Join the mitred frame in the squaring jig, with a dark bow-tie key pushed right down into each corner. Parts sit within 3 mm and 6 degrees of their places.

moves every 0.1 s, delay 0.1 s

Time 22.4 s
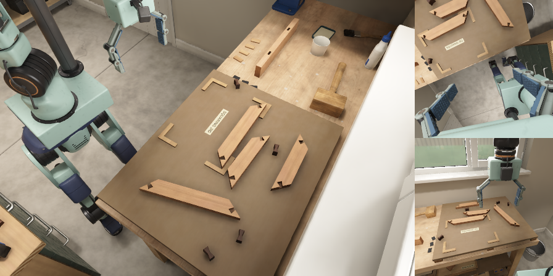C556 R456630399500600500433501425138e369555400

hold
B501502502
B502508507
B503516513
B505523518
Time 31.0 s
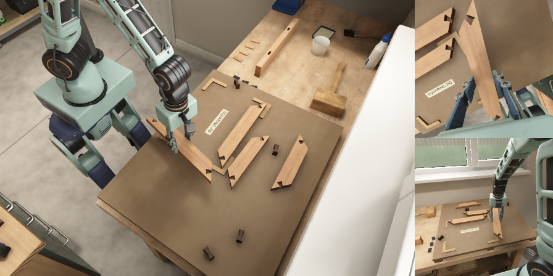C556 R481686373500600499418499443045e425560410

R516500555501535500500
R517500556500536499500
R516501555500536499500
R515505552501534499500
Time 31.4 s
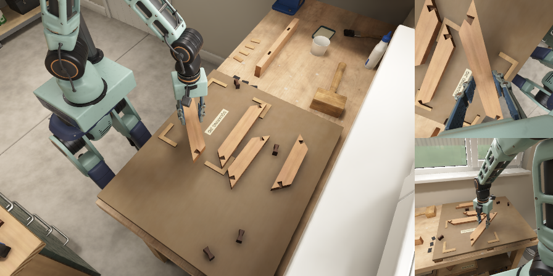C556 R488687397500600499400500494045e425560418

R514510547501532500500
R511518536501528500500
R508523523500523499500
R503521511500516499500
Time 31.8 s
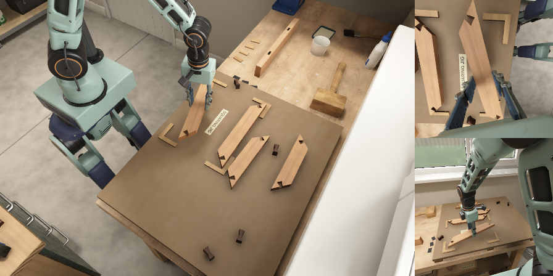C556 R493694413499600499406500535045e432563425

R501515504501511499500
R500507500
R500501499500502500500
hold
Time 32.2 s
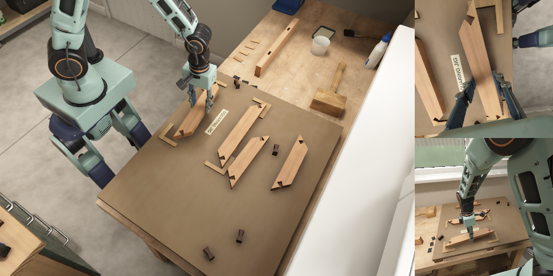C556 R493698414500600500410500545045e435565426

hold
R499503499
R498506499501500499500
R498507500
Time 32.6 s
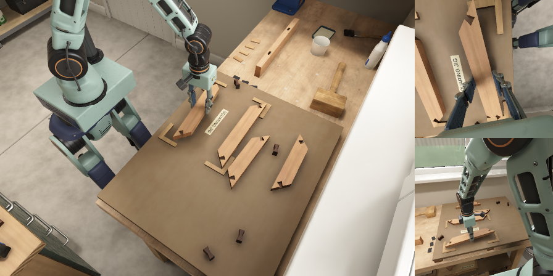C556 R493700414501600500411500545045e435565426

R496506502501501500500
R493504505500504500500
R490502507500507500500
R489500508500508500500
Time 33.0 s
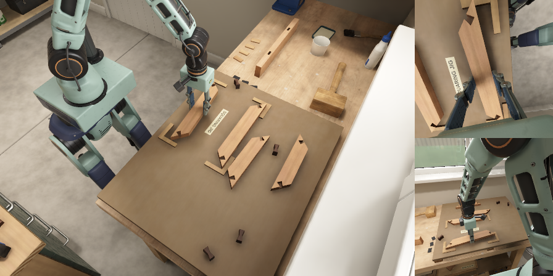C556 R490702416501600500413500550045e435565427

R491500506500507500500
R495500503
R498500501
R500502500
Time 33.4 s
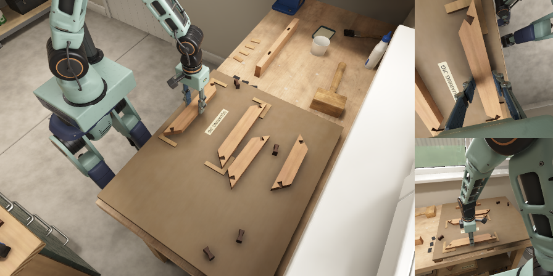C556 R488702418501600501417500555045e433564428

R499504500
hold
hold
R499502500500500500511
R499501500
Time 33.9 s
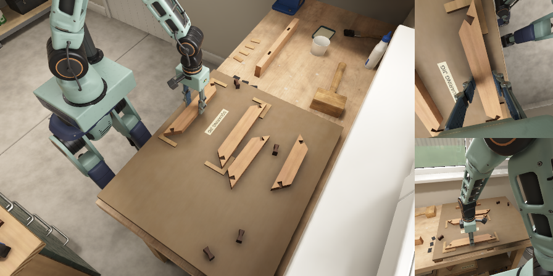C556 R488702418501600501417500555046e434564428

R500499500
hold
R501496500
R501492500
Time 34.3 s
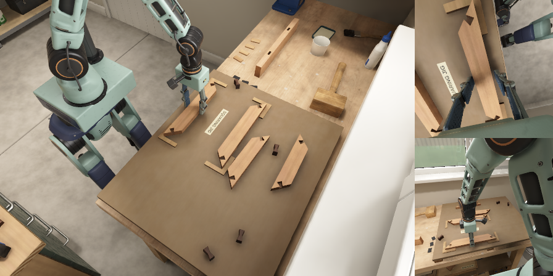C556 R488702418501600501417500555056e433564428

R500485500
R501478498
R508470490
R517467479
